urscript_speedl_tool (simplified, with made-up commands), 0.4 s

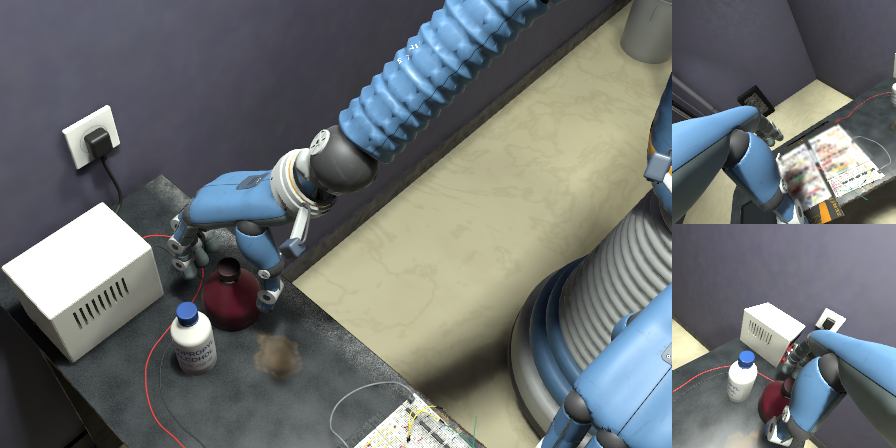R -122 896 590, -7 99 -15, -88 1 47, 101, tips 27 11 198, 37 137 200, 7 137 200, -22 138 194. L 283 702 281, 0 100 0, 69 0 73, 154, tips 26 17 196, 37 -167 199, 7 -168 200, -22 -169 194. Camera 982, 3 79 61, 100 -4 0

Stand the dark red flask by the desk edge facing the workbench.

right: speedl(in_tool([-0.015, -0.001, 0.084, 0.00, 0.00, 0.00]), a=5)
right: rq_move(100)
right: set_thumb([0.000, 0.008, 0.000])
right: set_index([0.001, -0.011, 0.000])
right: set_middle([0.000, -0.013, 0.000])
right: set_ring([0.000, -0.015, 0.000])
left: speedl(in_tool([0.000, 0.000, 0.000, 0.00, 0.00, 0.00]), a=5)
left: rq_move(0)
left: set_thumb([0.000, 0.000, 0.000])
left: set_index([0.000, 0.000, 0.000])
left: set_middle([0.000, 0.000, 0.000])
left: set_ring([0.000, 0.000, 0.000])
